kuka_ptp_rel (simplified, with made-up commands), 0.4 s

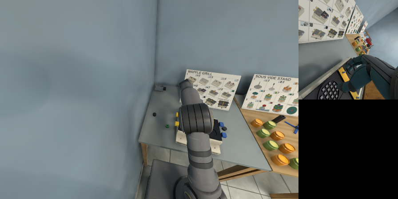R joints -32 35 -33 84 -20 69 90, 521 -38 155, -12 -2 -99, 16 -99 0, 44, tips 12 11 105, 20 68 106, 6 67 105. Torso joints 580. Base. Camera 19 176 694, 69 15 -71, 21 -98 0

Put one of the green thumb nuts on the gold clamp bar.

PTP_REL {A1 3.50, A2 13.36, A3 4.73, A4 -13.98, A5 1.82, A6 -8.22, A7 -2.67}
GRIP(44.6)
